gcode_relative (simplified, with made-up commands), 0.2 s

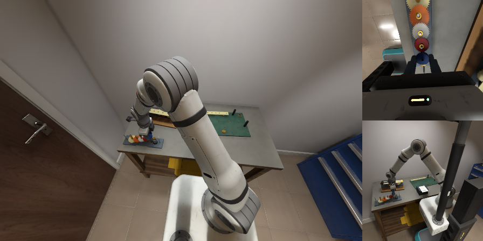R 377 414 93, 0 0 -100, 100 2 0, 33. Base. Head 8 51. Camera -1 160 746, 63 8 -77, 13 -99 0

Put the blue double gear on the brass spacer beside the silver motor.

G91 G1 X-0.1 Y0.1 Z-12.6 A0.0 B0.0 C0.0 S0.0
